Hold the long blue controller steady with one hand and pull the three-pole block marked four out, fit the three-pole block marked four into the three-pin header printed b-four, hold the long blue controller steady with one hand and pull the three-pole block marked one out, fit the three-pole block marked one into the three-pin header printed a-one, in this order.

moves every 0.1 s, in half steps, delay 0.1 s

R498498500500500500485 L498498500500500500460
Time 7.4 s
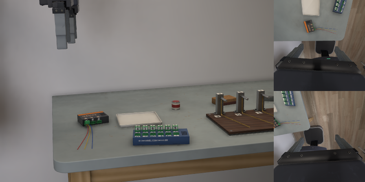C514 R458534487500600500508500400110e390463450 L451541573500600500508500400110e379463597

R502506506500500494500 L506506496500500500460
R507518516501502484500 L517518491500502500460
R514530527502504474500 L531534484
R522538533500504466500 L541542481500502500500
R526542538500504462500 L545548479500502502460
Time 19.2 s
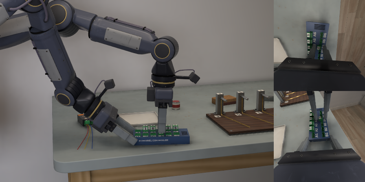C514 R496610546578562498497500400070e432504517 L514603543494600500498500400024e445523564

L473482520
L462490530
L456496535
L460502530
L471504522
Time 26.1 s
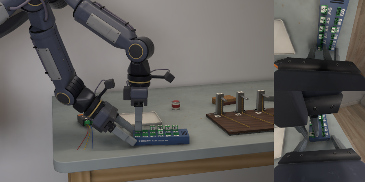C514 R495610546578563497497500400084e432503516 L498605552495600501498501400024e438504573

R466466500e476466501 L502442498
R456456501 L506426498
R450450501 L514420499
R452452501 L518422499
R460462500 L516436499
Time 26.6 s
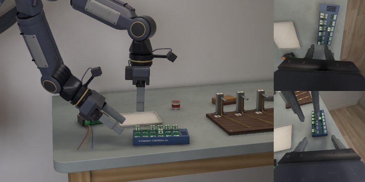C514 R484599546578563498497500400084e424492515 L501586552495600501498501400049e434497573

R470472500 L512452499
R484486499 L506476498
hold
hold
hold
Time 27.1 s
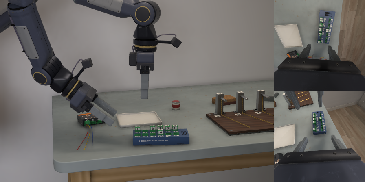C514 R481595546578563497497500400084e421489514 L503580551495600501498501400060e434497573

R498498498
hold
hold
hold
hold
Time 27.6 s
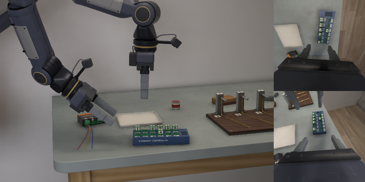C514 R481595546578563497497500400084e421489514 L503580552495600501498501400060e434497573

hold
hold
hold
hold
hold
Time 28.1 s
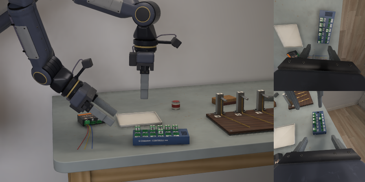C514 R481595546578563497497500400084e421489514 L503580552495600501498501400060e434497573

done
